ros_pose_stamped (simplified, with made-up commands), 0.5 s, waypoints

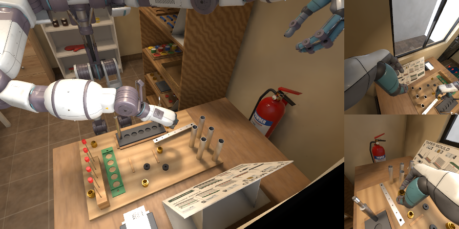R 626 223 178, -31 31 -90, 70 71 0, 9, tips 21 36 153, 23 78 155, 9 55 79. L 809 541 596, -26 -47 -85, -96 21 18, 42, tips 22 -27 153, 30 -89 155, 6 -89 154. Base. Camera 1145 -17 807, -63 32 -71, 41 91 4
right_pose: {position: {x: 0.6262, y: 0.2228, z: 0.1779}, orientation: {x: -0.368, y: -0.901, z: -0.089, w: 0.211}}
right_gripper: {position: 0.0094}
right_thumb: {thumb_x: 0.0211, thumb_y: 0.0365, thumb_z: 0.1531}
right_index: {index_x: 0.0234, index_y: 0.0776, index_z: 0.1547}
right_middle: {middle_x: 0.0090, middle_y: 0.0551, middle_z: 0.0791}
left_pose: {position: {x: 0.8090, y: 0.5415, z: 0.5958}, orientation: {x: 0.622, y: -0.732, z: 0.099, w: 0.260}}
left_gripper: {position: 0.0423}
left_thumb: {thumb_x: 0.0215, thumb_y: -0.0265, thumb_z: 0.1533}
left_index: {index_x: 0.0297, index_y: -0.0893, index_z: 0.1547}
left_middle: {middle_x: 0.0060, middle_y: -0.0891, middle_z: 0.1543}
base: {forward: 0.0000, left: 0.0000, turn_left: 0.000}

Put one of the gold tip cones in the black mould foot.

right_pose: {position: {x: 0.5378, y: 0.1904, z: 0.1368}, orientation: {x: -0.515, y: -0.825, z: -0.121, w: 0.198}}
right_gripper: {position: 0.0000}
right_thumb: {thumb_x: 0.0231, thumb_y: 0.0502, thumb_z: 0.1494}
right_index: {index_x: 0.0255, index_y: 0.0635, index_z: 0.1506}
right_middle: {middle_x: 0.0090, middle_y: 0.0547, middle_z: 0.0792}
left_pose: {position: {x: 0.8087, y: 0.5415, z: 0.5964}, orientation: {x: 0.623, y: -0.732, z: 0.099, w: 0.259}}
left_thumb: {thumb_x: 0.0217, thumb_y: -0.0263, thumb_z: 0.1533}
left_index: {index_x: 0.0297, index_y: -0.0888, index_z: 0.1549}
left_middle: {middle_x: 0.0060, middle_y: -0.0898, middle_z: 0.1550}
base: {forward: -0.0001, left: 0.0000, turn_left: 0.000}
